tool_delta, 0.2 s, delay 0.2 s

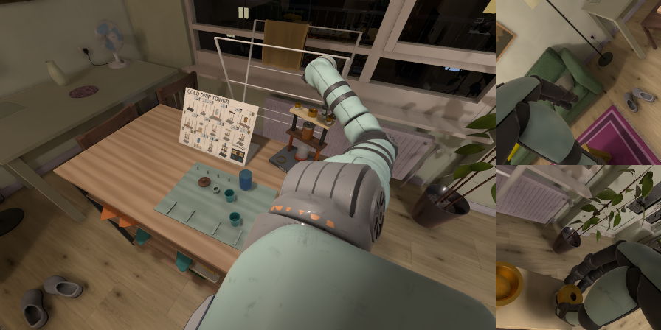R 306 414 653, 0 100 0, 96 0 27, 20, tips 13 23 104, 21 54 106, 5 57 105. L -562 171 -152, 0 100 0, 89 0 -45, 81, tips 13 10 103, 18 -89 104, 3 -90 105. Base. Head -63 46. Camera 698, 0 72 69, 100 0 0

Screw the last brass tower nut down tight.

R500499499500500519485t500508498i498493498m500494498 L499500500 B500500500 E501500
